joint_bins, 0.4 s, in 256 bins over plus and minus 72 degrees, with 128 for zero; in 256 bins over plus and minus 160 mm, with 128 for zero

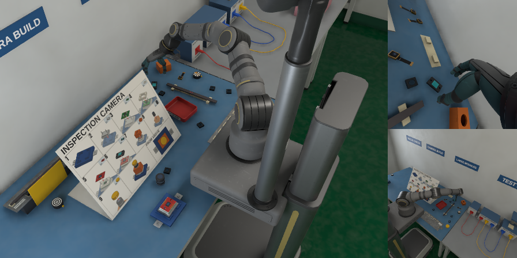R joints 53 68 41 60 -4 44 -69, 590 -216 74, 0 0 -100, 85 52 0, 63, tips 13 3 104, 17 77 106, 3 79 105. Torso joints 576. Base. Camera -186 758 1092, 34 -57 -75, -86 -52 0

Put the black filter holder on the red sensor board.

126 132 127 128 128 124 127 128 128 133 128 128 121 128 128 122 128 128 128 128 128
